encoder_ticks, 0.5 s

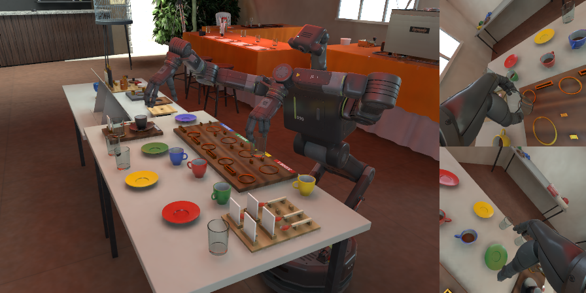R joints 118 54 -73 79 -102 86 -156, 621 -358 227, 0 0 -100, 100 0 0, 96, tips 15 -12 123, 21 106 124, 4 106 125, -13 107 122, -28 104 102. L joints 133 28 -97 108 82 -82 79, 518 47 170, 0 1 -100, -100 3 0, 49, tips 15 -13 125, 24 -76 126, 6 -77 125, -10 -42 56, -22 -42 50. Torso joints 146. Base. Camera 1390 745 622, -64 -65 -40, -72 70 1
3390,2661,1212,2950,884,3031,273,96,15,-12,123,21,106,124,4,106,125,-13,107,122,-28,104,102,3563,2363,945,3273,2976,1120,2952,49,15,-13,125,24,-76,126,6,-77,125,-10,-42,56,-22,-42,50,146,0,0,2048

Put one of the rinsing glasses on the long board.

3390,2660,1212,2951,884,3031,274,96,15,-12,123,21,106,124,4,106,125,-13,107,122,-28,104,102,3523,2126,943,3109,2952,1118,3025,35,15,-25,123,24,-71,125,6,-71,124,-10,-42,56,-21,-41,51,147,0,0,2048
